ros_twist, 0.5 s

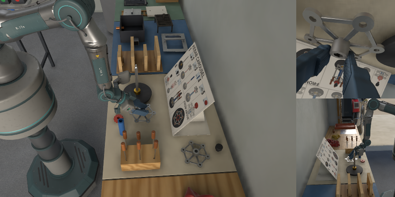R 576 -254 64, 70 -14 -70, 19 98 0, 27. Base. Camera 291 -896 944, 28 59 -75, 90 -43 1

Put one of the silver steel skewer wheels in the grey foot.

twist: {linear: {x: -0.097, y: 0.112, z: 0.175}, angular: {x: 0.00, y: 0.01, z: 0.24}}
gripper: {position: 0.000}
cmd_vel: {linear: {x: 0.000, y: 0.000}, angular: {z: 0.000}}
